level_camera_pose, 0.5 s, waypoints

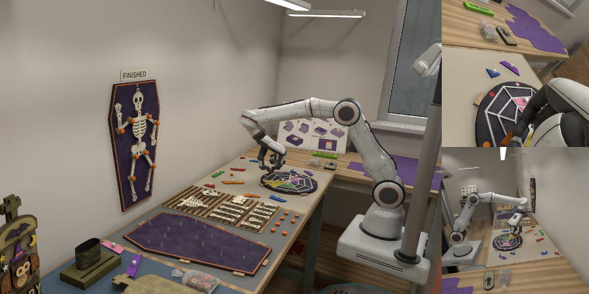R 266 595 1670, -1 100 2, 98 1 20, 0, tips 25 52 154, 26 81 156, 9 64 89, -14 60 80, -31 60 72. Base. Camera 641, 1 28 96, 100 -5 0
R566649668499600502598501520000t500500500i500500500m500500500r500500500l500500500 B500500500

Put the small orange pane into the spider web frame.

R576650664500600501590501456000t501504499i500496498l501500500
